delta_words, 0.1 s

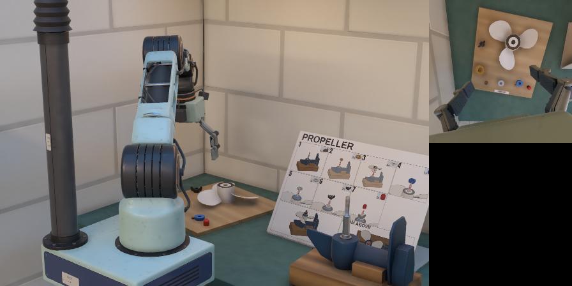R -65 577 1959, 11 99 11, 90 -5 -43, 138. Base. Camera 744, 0 26 96, 100 0 0

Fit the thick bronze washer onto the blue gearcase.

R left 28 down 37 away 27 tipaway 2 ccw 2 tipleft 1 B500500500
